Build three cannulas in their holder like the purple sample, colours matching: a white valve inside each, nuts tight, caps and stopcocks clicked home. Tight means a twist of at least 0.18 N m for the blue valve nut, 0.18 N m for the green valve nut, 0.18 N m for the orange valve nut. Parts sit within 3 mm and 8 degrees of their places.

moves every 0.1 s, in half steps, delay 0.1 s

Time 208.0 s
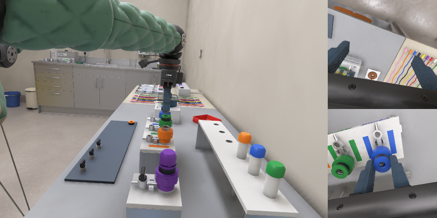C515 R504545411500600500500500600027e443490299 L423496543500600500487500599110e310443601

R498512498
R498510498
R498512498
R498516498
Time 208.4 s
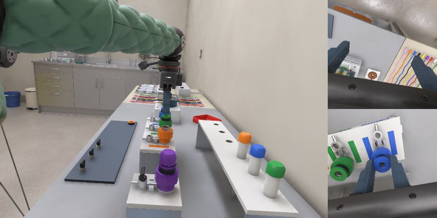C515 R504546410500600500500500600027e443491299 L423496543500600500487500599110e311443601

R498520498
R500524498
R500530498
R500534498
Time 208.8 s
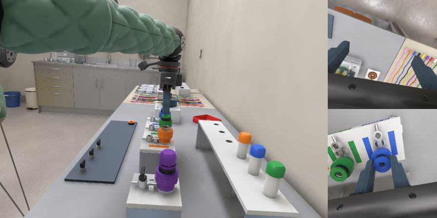C515 R503546410500600500500500600028e443491299 L423496543500600500487500599110e311443601

R500498498
hold
hold
R496496498
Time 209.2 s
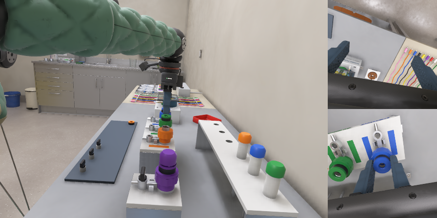C515 R504547410499600500500500600027e443491299 L424496543500600500487500599110e311443601

hold
hold
R498498498500500500510
R498498498500500500509
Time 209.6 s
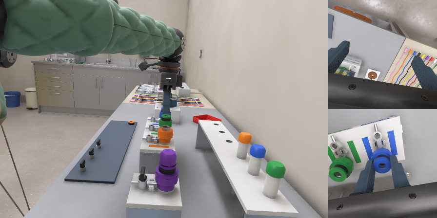C515 R504547411500600500500500600027e443491299 L423496543500600500487500599110e310443601

hold
hold
R498494498
R498482498
